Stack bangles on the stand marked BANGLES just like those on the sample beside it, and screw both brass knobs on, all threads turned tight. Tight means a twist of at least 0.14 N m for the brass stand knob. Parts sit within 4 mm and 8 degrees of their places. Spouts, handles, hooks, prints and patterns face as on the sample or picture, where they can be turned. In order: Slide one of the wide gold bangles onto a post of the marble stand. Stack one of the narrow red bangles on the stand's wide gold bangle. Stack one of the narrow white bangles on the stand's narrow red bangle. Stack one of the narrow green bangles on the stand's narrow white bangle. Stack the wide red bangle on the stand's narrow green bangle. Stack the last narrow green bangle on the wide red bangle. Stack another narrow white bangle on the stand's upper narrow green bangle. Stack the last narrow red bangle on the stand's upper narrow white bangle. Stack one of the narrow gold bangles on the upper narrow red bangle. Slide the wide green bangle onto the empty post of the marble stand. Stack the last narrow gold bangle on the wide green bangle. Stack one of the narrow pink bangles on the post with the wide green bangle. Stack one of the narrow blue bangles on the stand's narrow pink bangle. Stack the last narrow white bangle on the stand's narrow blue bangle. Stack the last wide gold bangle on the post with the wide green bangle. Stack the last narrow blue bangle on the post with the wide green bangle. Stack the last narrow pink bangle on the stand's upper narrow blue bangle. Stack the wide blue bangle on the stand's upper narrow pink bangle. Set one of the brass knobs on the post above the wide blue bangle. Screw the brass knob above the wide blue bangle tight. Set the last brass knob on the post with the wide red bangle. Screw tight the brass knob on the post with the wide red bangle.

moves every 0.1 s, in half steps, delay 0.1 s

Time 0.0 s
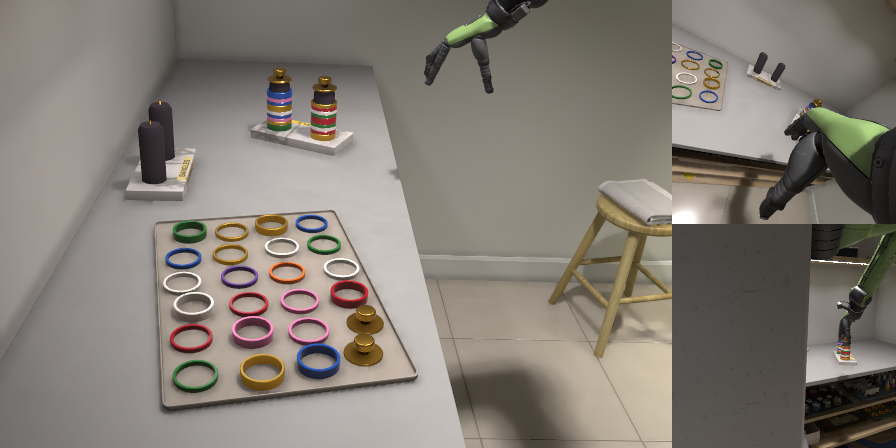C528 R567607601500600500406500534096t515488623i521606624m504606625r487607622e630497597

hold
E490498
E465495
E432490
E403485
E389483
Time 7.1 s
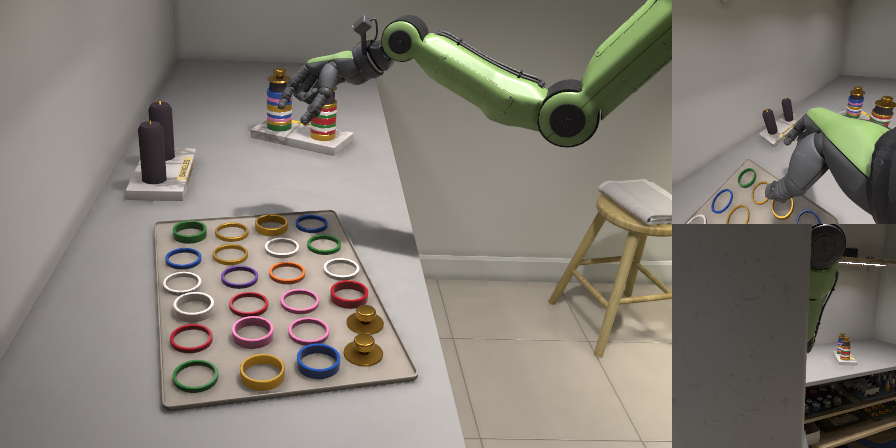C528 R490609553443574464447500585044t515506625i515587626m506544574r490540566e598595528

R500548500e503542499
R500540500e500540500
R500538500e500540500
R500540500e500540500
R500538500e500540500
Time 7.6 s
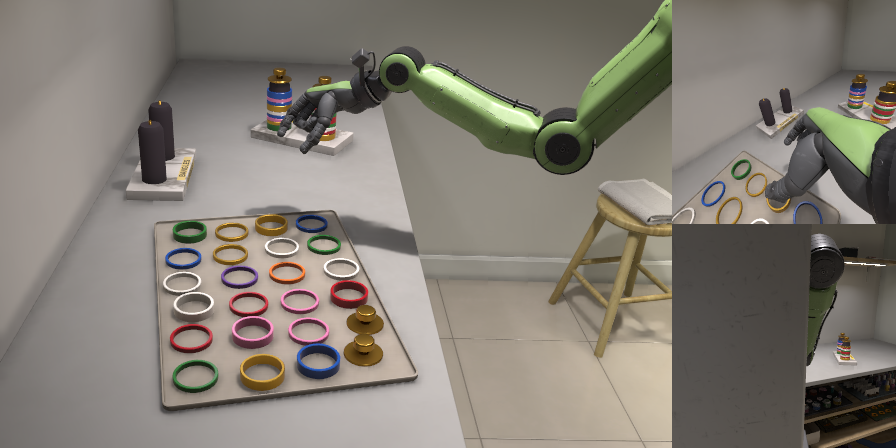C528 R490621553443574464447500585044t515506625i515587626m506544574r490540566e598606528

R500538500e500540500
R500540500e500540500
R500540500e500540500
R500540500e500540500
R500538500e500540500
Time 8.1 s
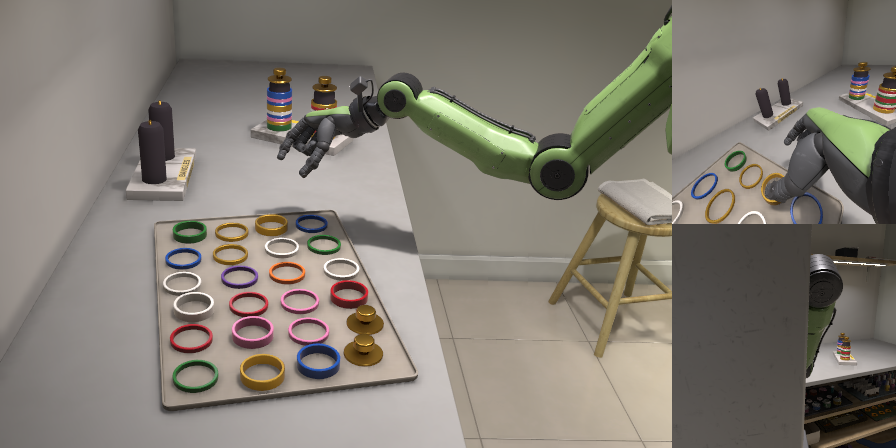C528 R490633553443574464447500585044t515506625i515587626m506544574r490540566e598617528

R500538500e500540500
R500538500e500540500
R500540500e500540500
R500538500e500540500
R500530500e497538501
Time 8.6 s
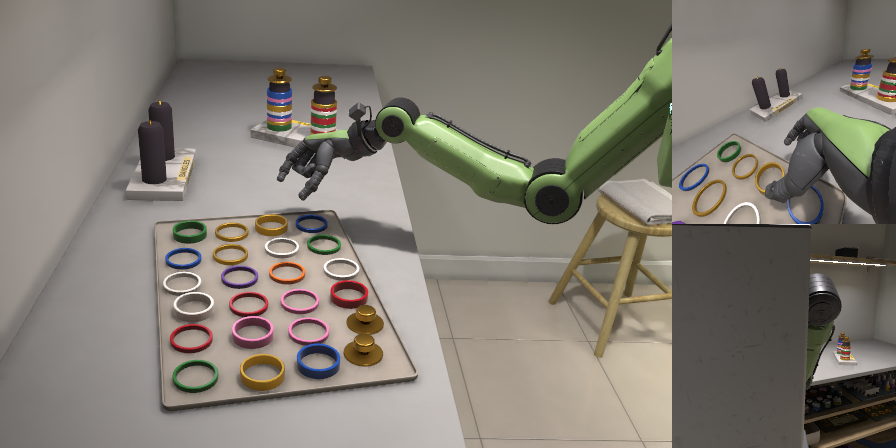C528 R490643554443574464447500585044t515506625i515587626m506544574r490540566e598629528

R500516500e497528501
hold
hold
hold
hold
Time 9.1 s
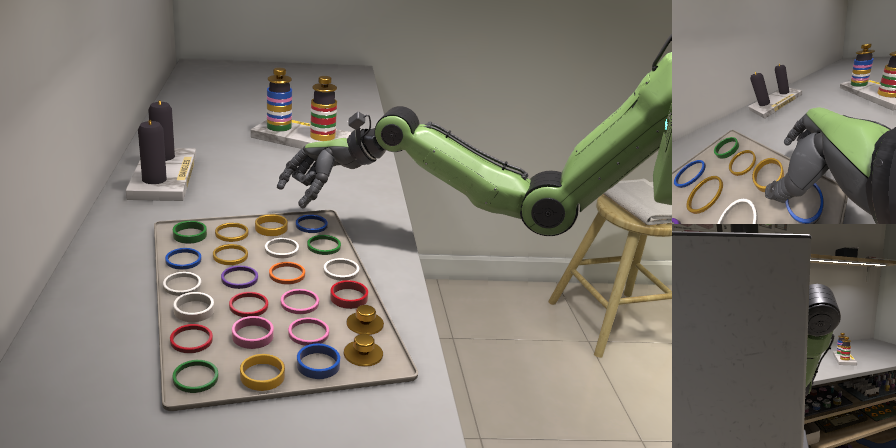C528 R490646554443574464447500585044t515506625i515587626m506544574r490540566e598634528

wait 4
R500502500
hold
hold
hold
R487506495500498500500
R475514491
R468522487500496500500
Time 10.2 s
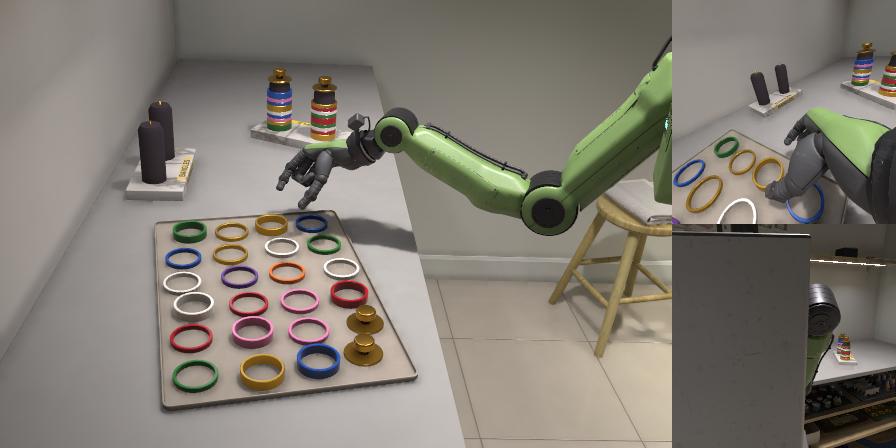C528 R489647553443574464446500584044t515506625i515587626m506544574r490540566e597634528

R466528487500496500500
R475534491
R484534496
R494530499500500500500
R498524499
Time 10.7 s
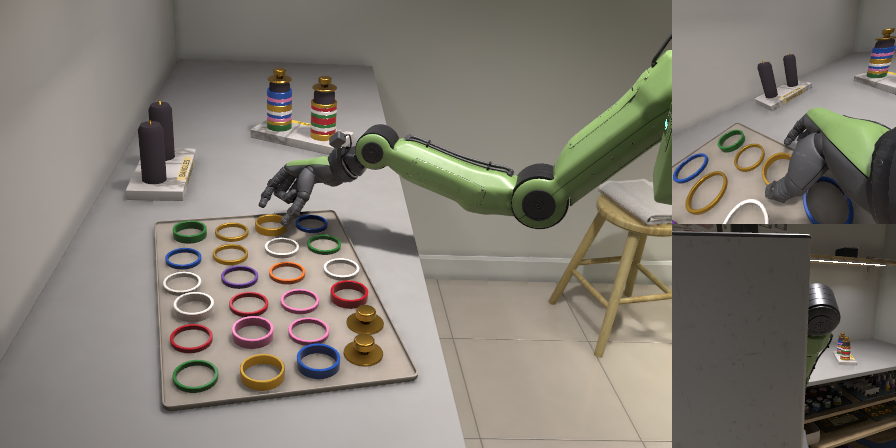C528 R481655550444574462444500583044t515506625i515587626m506544574r490540566e593631527

R500522500
R500520500
R502512501
hold
Rt499501500i500498500
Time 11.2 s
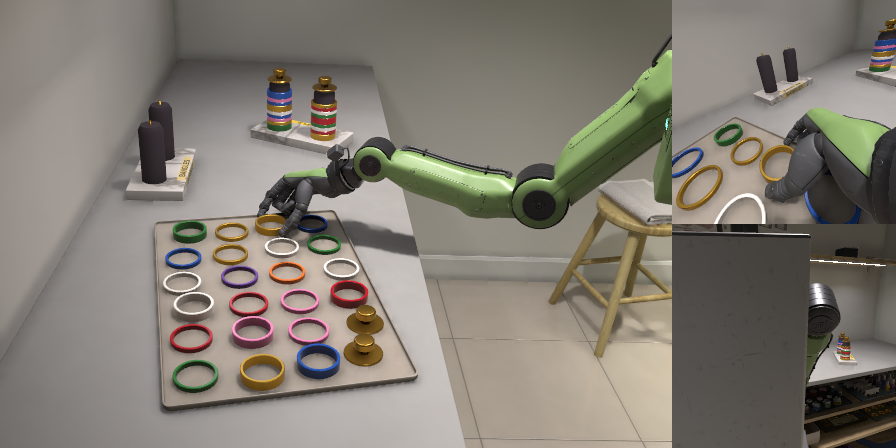C528 R481660550444574462444500583043t516507625i515586626m506544574r490540566e593631527

Rt499506500i500493500m500500498r500500498
Rt499508500i500491500m500500497r500500497
R499502502m500500497r500500497
R499498502t499506499i500494499m500500497r500500497
Rt499505499m500500497r500500497
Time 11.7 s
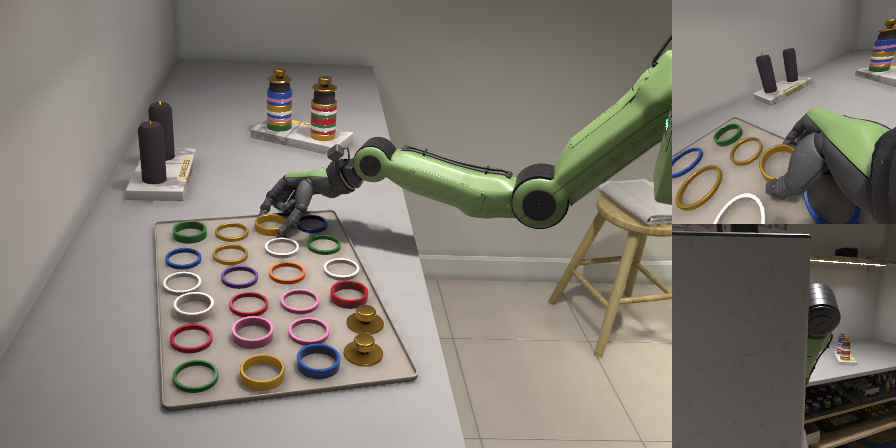C528 R481660550444574462444500583037t516510625i515581626m506544571r490540563e593631527

Rm500500497r500500497
Rt500503500i500497500m500500497r500501498
Rm500500499
Rt501504500r500501500
Rt501506500i500495500
hold
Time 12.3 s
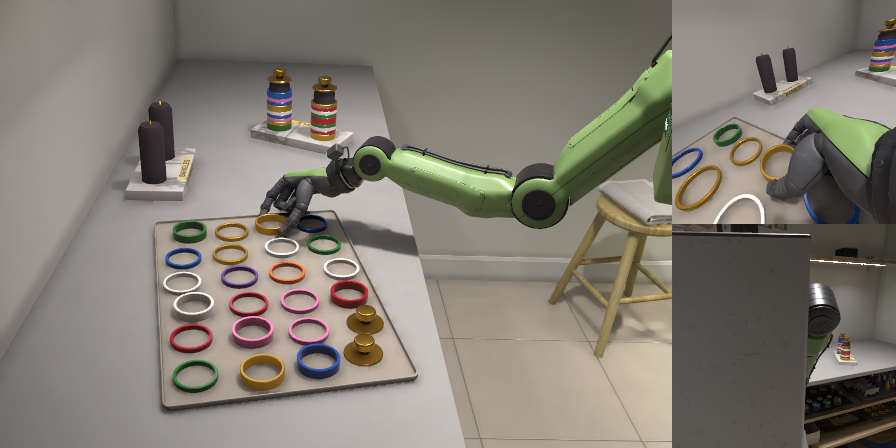C528 R481660551444574462444500583038t515510624i515581625m506544567r490541559e593631527

hold
R500480500
R503460504
R520450522499506502500
R542450545498514504500
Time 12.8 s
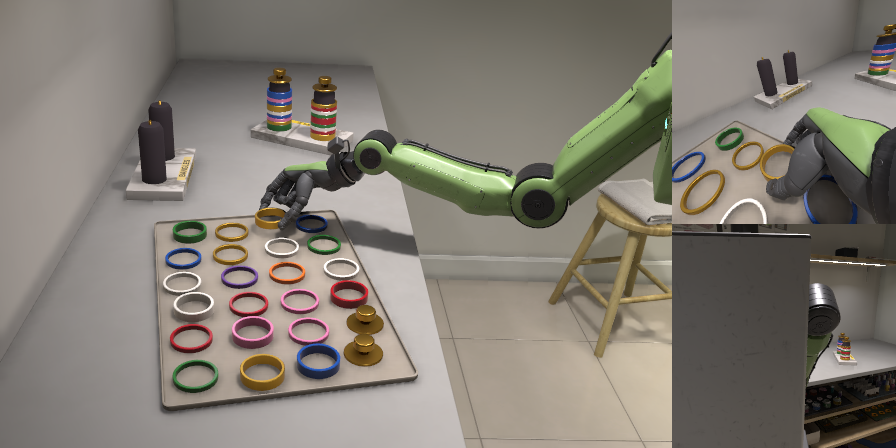C528 R481656551444574462444500583037t516510624i515581625m506544567r490542560e593631527

R560458562499518502500
R568468573498520499500
R570476576499520497500
R571480574501522498500
R573480575500522500500
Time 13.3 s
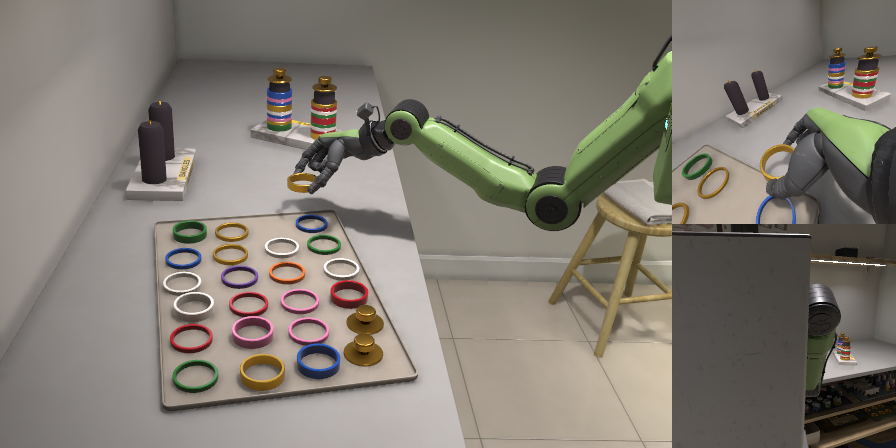C528 R497645568438573471459501591037t516510624i515581625m506544567r490542560e603636536

R575480576501524498500
R576480575501524498500
R574480574500526500500
R574480574500528500500
R577478573501528498500
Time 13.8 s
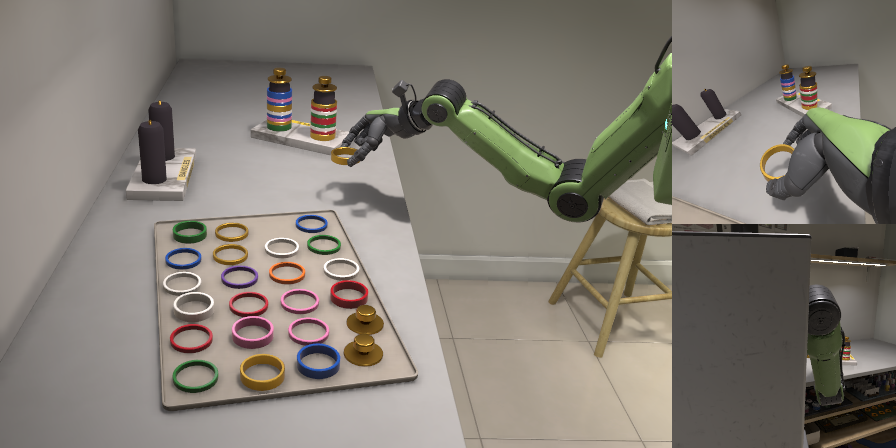C528 R517640589433573486481501598037t516510624i515581625m506544567r490542560e618637550

R574478569501528498500
R568482564500526500500
R550486550500520500500
R535490532501514498500
R518494517
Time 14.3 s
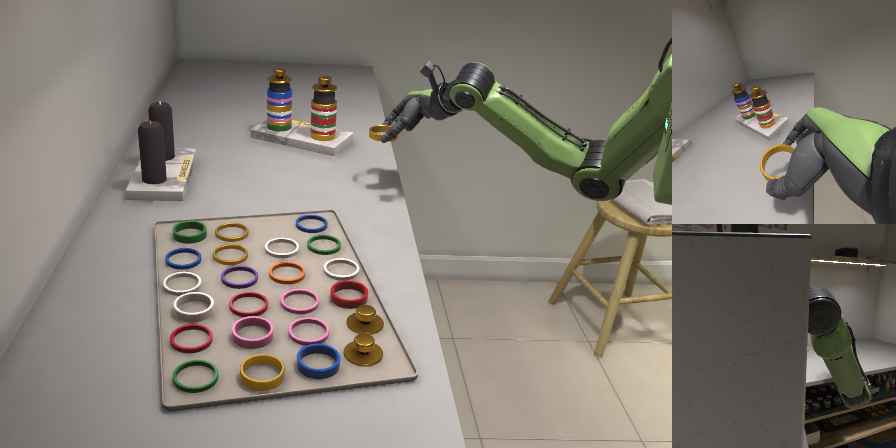C528 R535634607432573503505501600037t516510624i515581625m506544567r490542560e631633564

R506498506
R502498501500500500500
R500500500t499505500m500500501r500500501
R500500500500500500500 B500500499
B496500490
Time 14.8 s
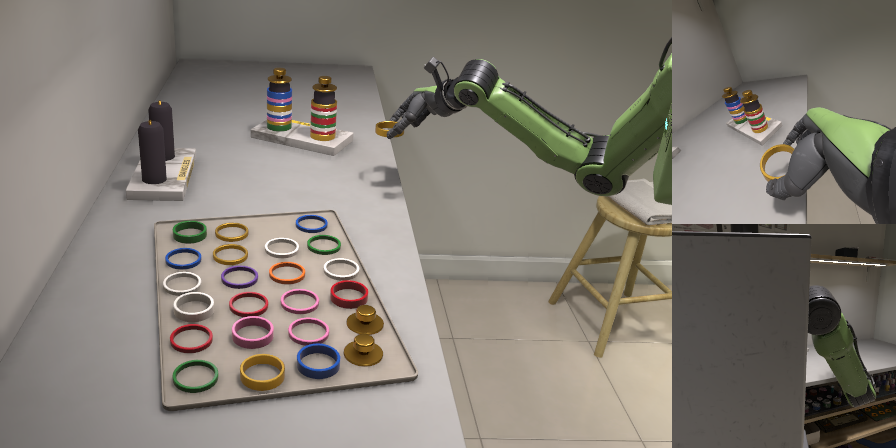C528 R538634610433574505508500600037t515510625i515581625m506544568r490542560e633632566

B490500474
R504498500 B484501456
B480501444
R504498500 B478501438
B478501439
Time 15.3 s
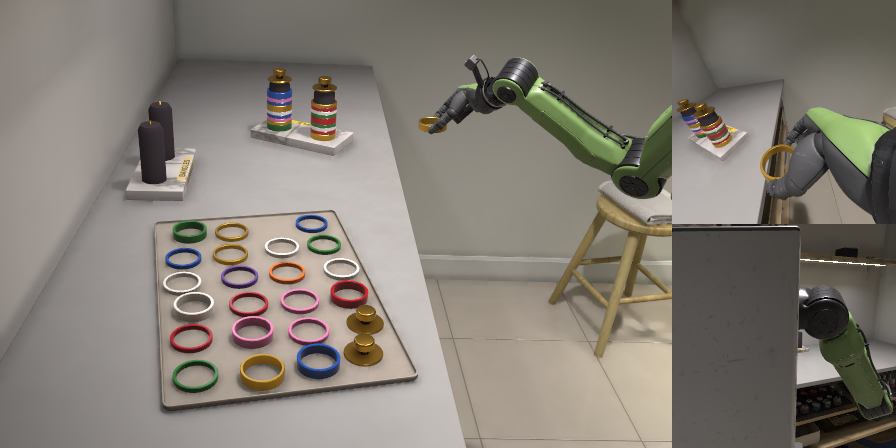C528 R561634619434574514520500598037t515510625i515581625m506544568r490542561e650632564

B480501445
B484501457
Rt502505500 B490500474
B498500491
R494502501 B511500500
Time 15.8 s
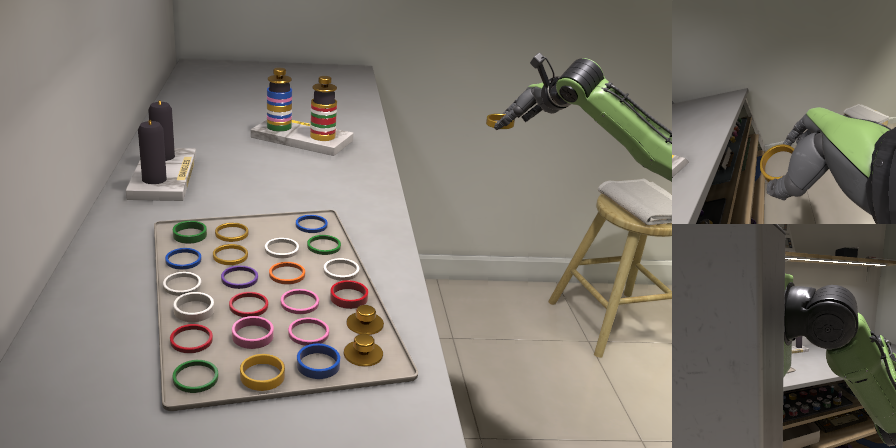C528 R599634628437574526538500593037t516510625i515581625m506544568r490542561e676632558

R494502501 B525500502
Rt499505500 B539500501
B549500500
B556500500
B556500500
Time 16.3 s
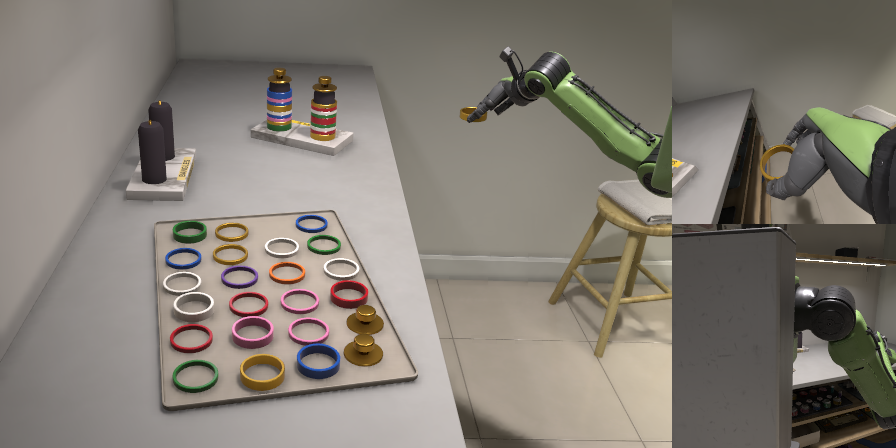C528 R583634639437574525537500593037t515510625i515581626m506544568r490542561e663632567

B552500500
B544500500
B533500500
B518500500
B505500502
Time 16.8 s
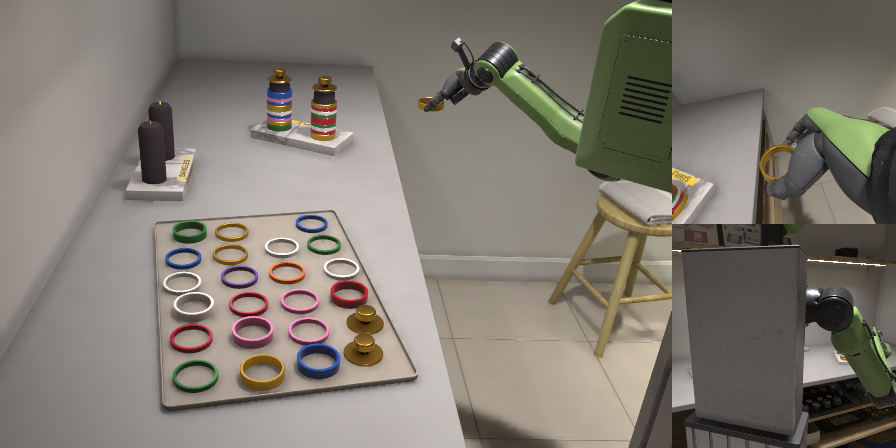C528 R563634654438574525537500593037t515510625i515581626m506544568r490542561e643632583

B499500507
B498500515
B499500524
R496502501 B500500532
B501500538
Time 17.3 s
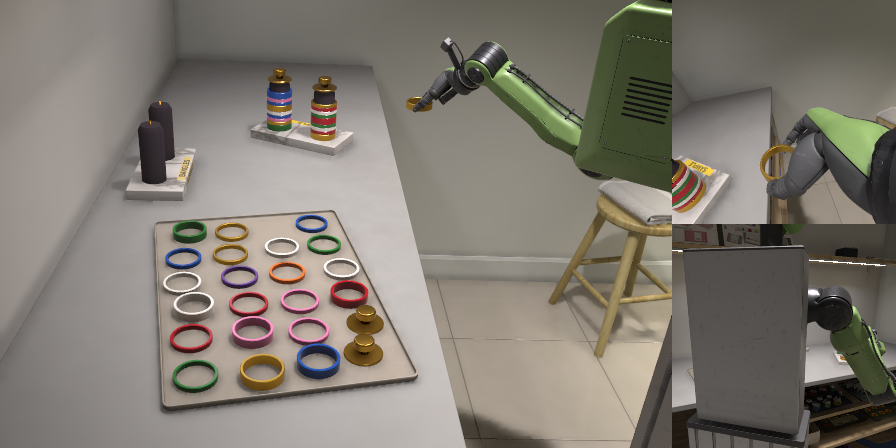C528 R555634650436574522532500595037t515510625i515581626m506544568r490542561e638632584

R498498499 B500500545
B500500551
B500500557
R499500497 B500500563
B500500568
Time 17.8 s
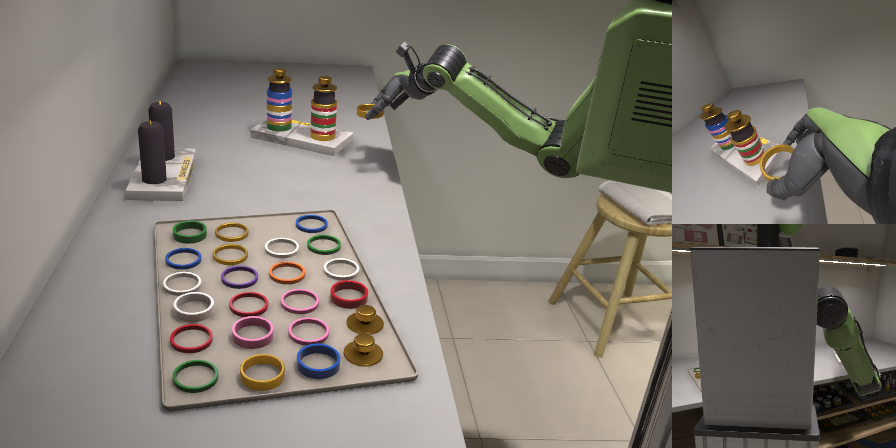C528 R525634634433574509514500599037t515510625i515581626m506544568r490542561e620632585

B500500572
B500500575
R498500499 B500500578
B500500580
B500500582
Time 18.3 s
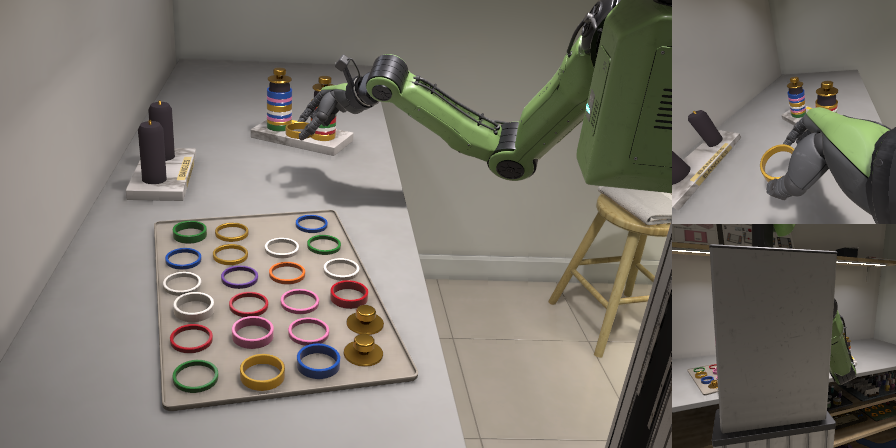C528 R488634599433574490485500599037t515510625i515581626m506544568r490542561e594632579

B500500583
B500500582
B500500581
B500500580
B500500577
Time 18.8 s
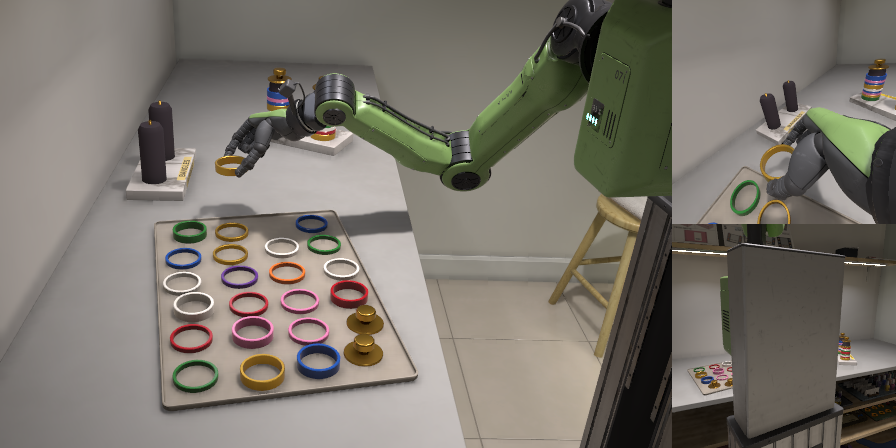C528 R461634551440574469455500589037t515510625i515581626m506544568r490542561e567632565

Rt501505500 B500500574
B500500569
B500500565
B500500560
B500500554
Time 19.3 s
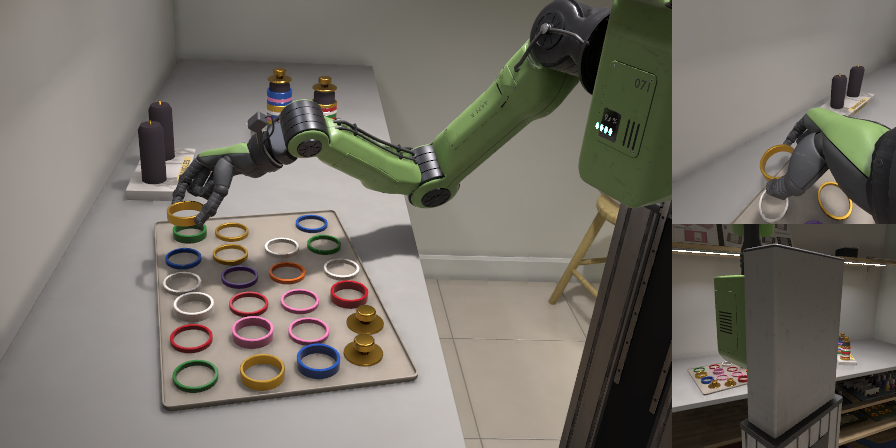C528 R451634504450574455433500574037t516510625i515581626m506544568r490542561e549632546

B500500547
R500500502 B500500541
B500500534
B500500527
B500500519
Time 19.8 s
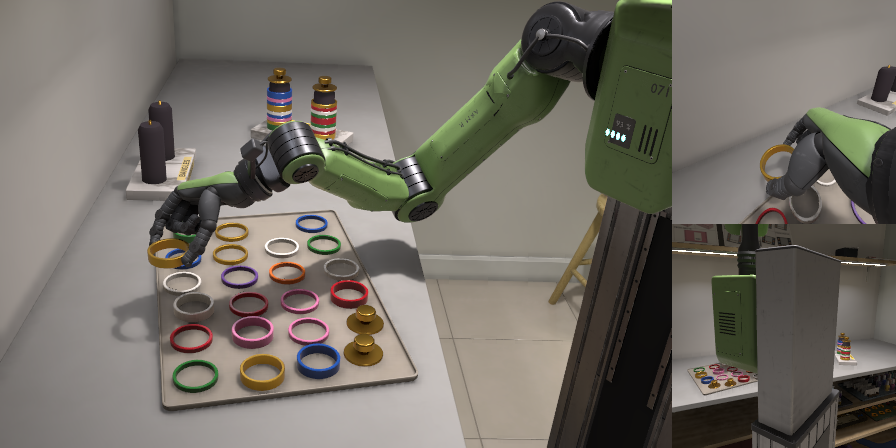C528 R450634478458574448422500563037t516510625i515581626m506544568r490542561e540632532

B500500511
R502500502
hold
hold
hold
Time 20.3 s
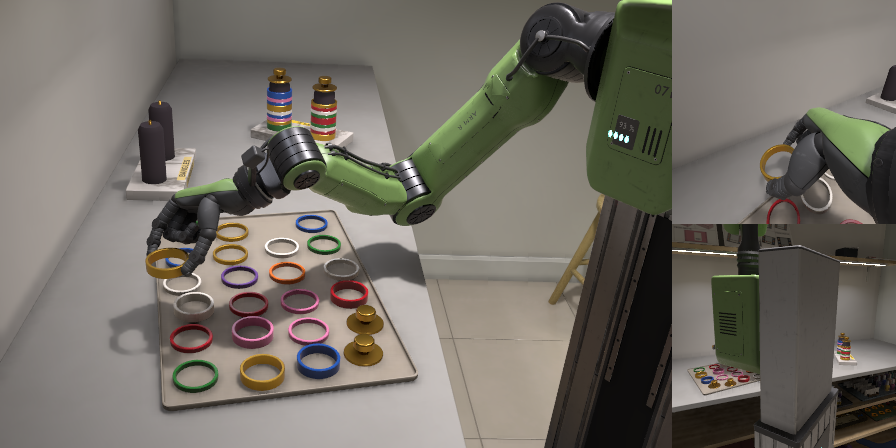C528 R451634472460574446420500560037t516510625i515581626m506544568r490542561e539632529

R493496517500506500500
R485494539502514500500
R475490564502522498500
R466486583502530498500
R463484593502534498500
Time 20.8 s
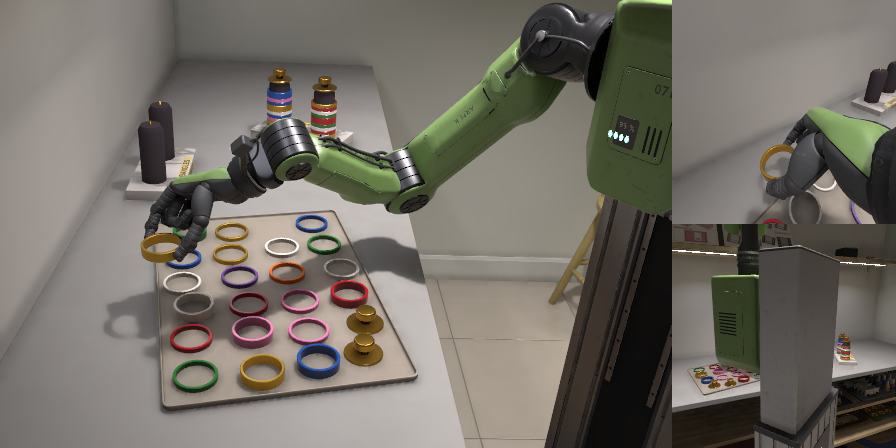C528 R446632482454575452428500570037t516510625i515581626m506544568r490542561e536630533

R465482599502536500500
R465482601502538500500
R465482601502538500500
R467480601502536500500
R469480601502536502500
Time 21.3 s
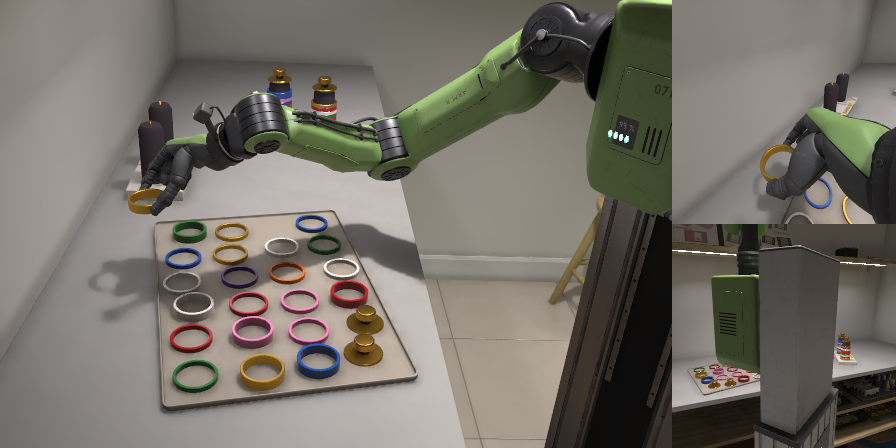C528 R436628510441576472456500590037t516510625i515581626m506544568r490542561e530620543

R471482602500536502500
R471482602500536502500
R473480602502534500500
R478482604502532500500
R479482604502530502500
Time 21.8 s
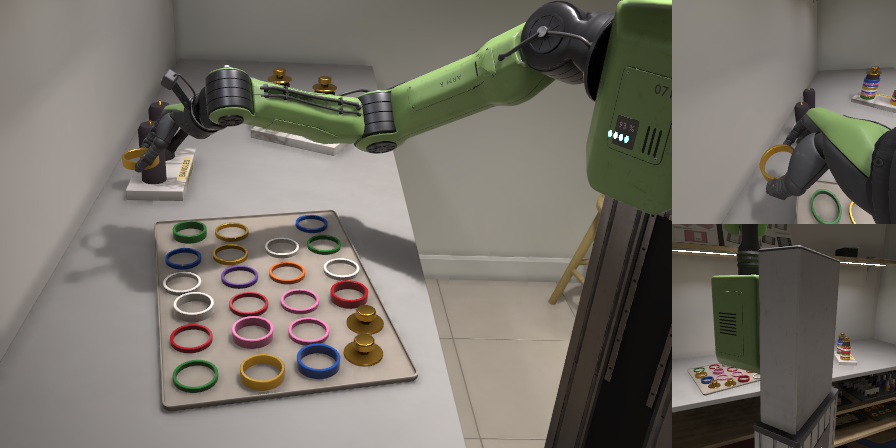C528 R427623538435575493488499599037t516510625i515581626m506544568r490542561e525610549

R479482604502528502500
R482484606502526500500
R483486603500524500500
R483490601500520502500
R487496595498516504500
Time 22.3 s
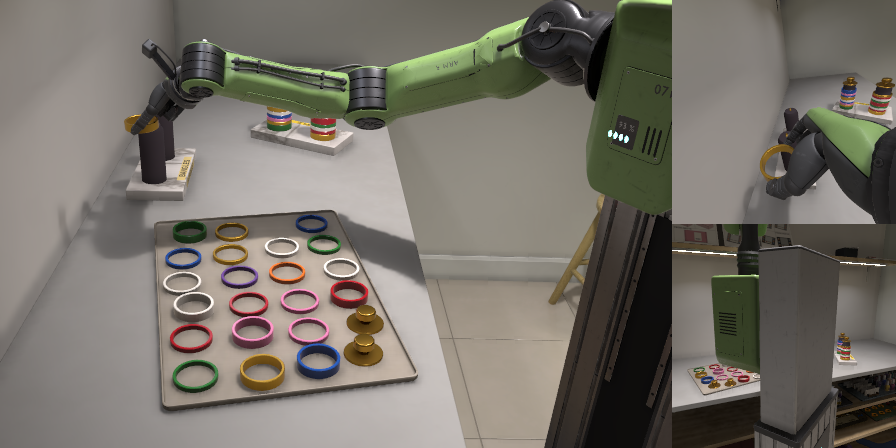C528 R422619568434575510513498599037t516510625i515581626m506544568r490542561e521600553

R491502573498512504500
R496504548498508502500
R500502522
R500500506
hold
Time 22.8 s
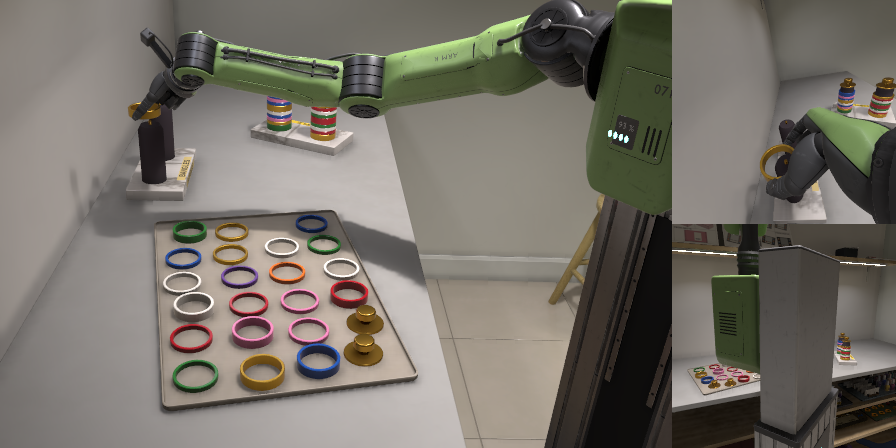C528 R420620582434574514521500598037t516510625i515581626m506544568r490542561e519596554

hold
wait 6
Rt499505500
R502498498
hold
hold
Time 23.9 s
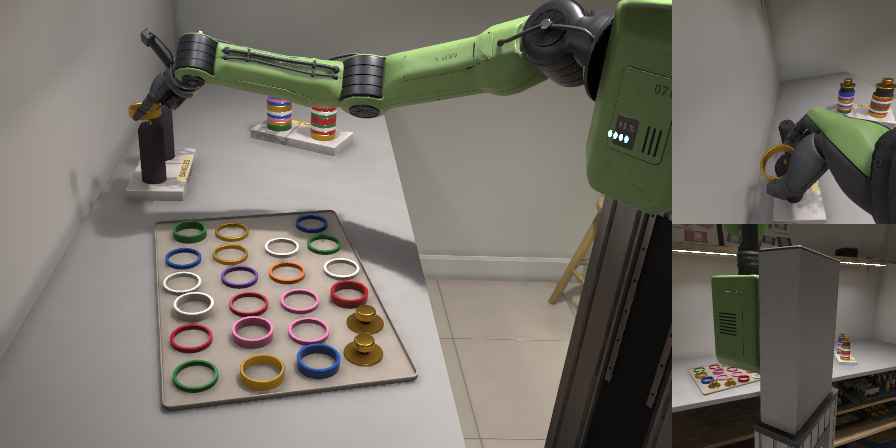C528 R420620582434574514521500598037t515510625i515581626m506544568r490542561e520596554

hold
R501506514500502500500
R504514526500504500500
R504520526500504500500
R503526518
R501528508
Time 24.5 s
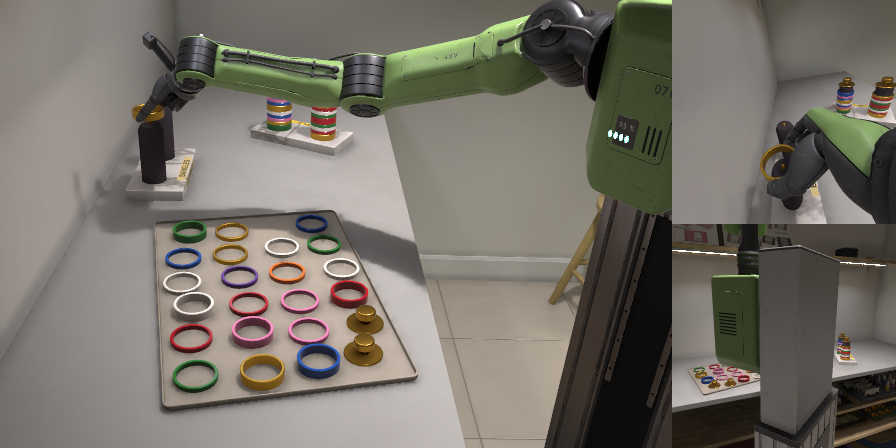C528 R420622586435574516523500597037t515510625i515581626m506544568r490542561e520596554

R500526502
R500522500500498502500
R502526500
R502536500502496504500t502505500
R500544500502494504500
